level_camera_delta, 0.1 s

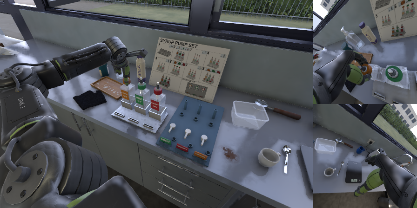R 492 206 208, 0 100 0, 74 0 67, 96, tips 15 -12 123, 21 106 124, 4 106 125, -13 107 122, -28 104 102. L -146 406 645, -1 100 -1, 13 0 -99, 29, tips 17 -24 124, 24 -68 126, 6 -68 125, -10 -42 57, -21 -41 51. Base. Head 48 41. Camera 578, 0 66 76, 100 0 0

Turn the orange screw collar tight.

R500500500 L500501501500548499485t500474492i498516495m500511496r499500499l500500500 B500500500
